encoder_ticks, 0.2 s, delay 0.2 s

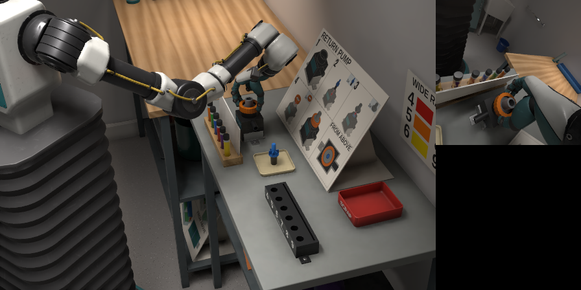R joints 41 24 66 58 -109 -86, 515 -323 103, 0 1 -100, 2 100 1, 50, tips 14 13 124, 24 78 125, 6 79 125, -10 43 56, -22 42 51. Torso joints 438. Base. Camera -806 -1241 1098, 64 51 -58, 59 -81 -6
2513,2319,2795,2710,803,1071,50,14,13,124,24,78,125,6,79,125,-10,43,56,-22,42,51,438,0,0,2048

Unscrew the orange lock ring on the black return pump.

2516,2316,2793,2702,795,1063,35,16,39,119,23,66,124,6,68,123,-10,42,56,-21,41,52,438,0,0,2048
